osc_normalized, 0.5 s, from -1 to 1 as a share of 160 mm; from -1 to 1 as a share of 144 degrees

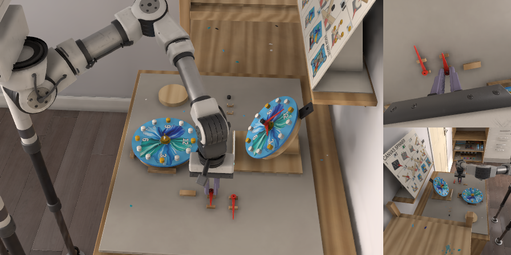R 692 -112 50, 1 -1 -100, -100 6 -1, 13. Base. Camera 658 -942 1089, -1 72 -70, 100 1 -1

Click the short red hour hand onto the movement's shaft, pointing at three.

[-0.260, 0.378, 0.328, 0.000, 0.000, 0.000, 0.99, 0.000, 0.000, 0.000]
